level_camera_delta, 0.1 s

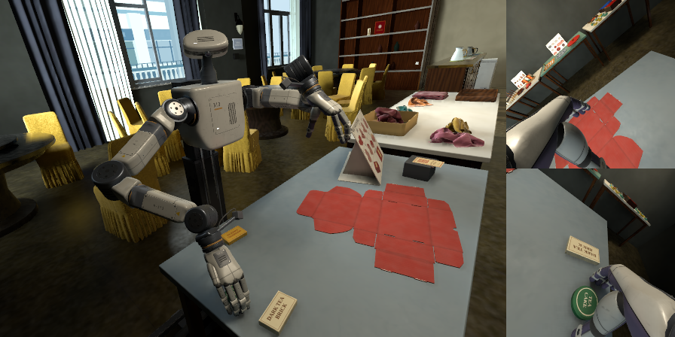R -97 582 502, 0 100 0, 58 0 -82, 88, tips 15 -5 125, 21 98 126, 4 98 125, -13 99 122, -28 98 106. L 206 246 770, 0 100 0, -75 0 66, 96, tips 15 12 123, 21 -106 124, 4 -106 125, -13 -107 122, -28 -104 102. Base. Camera 597, -3 40 92, 100 8 0

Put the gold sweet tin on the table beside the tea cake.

R500497500500500500501t500500500i500500500m500500500r500500500l500500500
